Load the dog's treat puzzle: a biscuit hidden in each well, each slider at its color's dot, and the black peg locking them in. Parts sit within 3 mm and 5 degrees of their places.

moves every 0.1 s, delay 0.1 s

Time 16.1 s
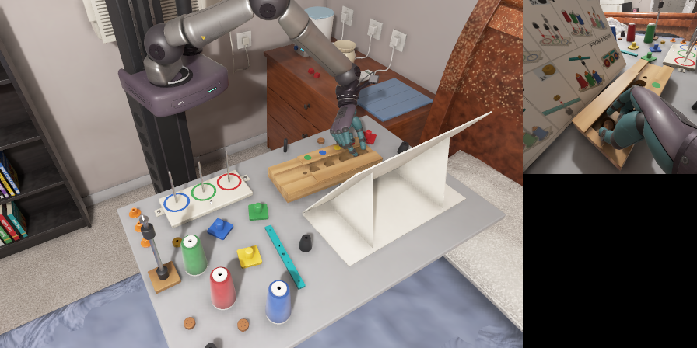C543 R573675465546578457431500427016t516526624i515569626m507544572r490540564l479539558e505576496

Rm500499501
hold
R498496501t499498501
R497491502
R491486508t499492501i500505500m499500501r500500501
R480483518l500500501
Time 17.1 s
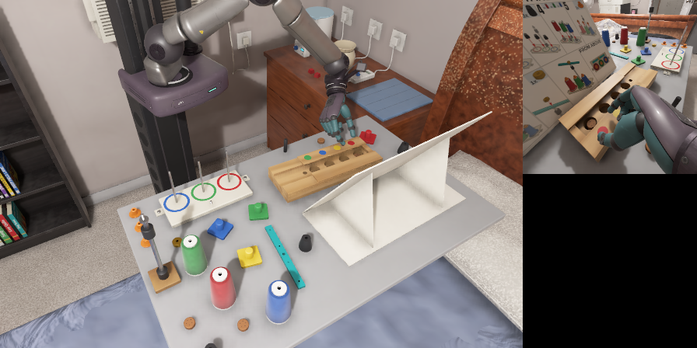C543 R561669477546578457432500427024t515520625i515574626m506543574r490540566l479539559e500566500

R452505544
R457510539
R468514528
R481516517
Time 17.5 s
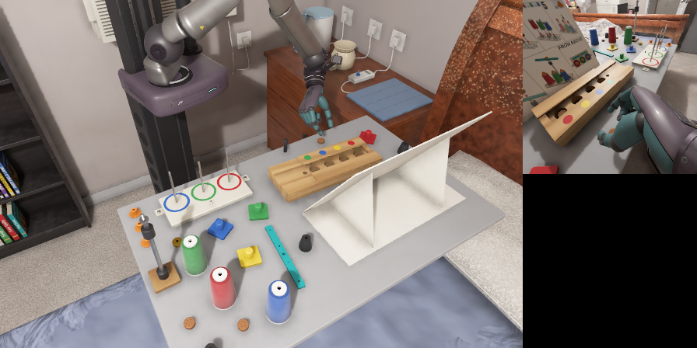C543 R548672490546577457431500427024t515520624i515574626m506543574r490540566l479539559e499563505

R491514507
hold
hold
hold
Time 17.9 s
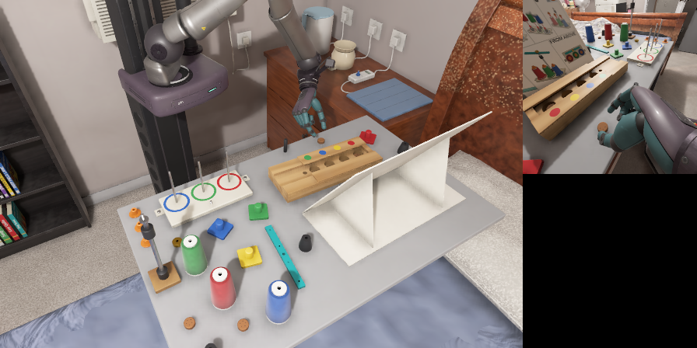C543 R546676492546578457431500427024t515520624i515574626m506543574r490540566l479539559e500566506

hold
R501505498i500499499
R503511497t500504500i500494499m500500499l500500499
R504516496t500503500i500497500m500500501l500500501e508513503
R504517496t500503500i500497500m500500499l501500500e509514503
R503516496t500503500i500497500m500500501e508513503
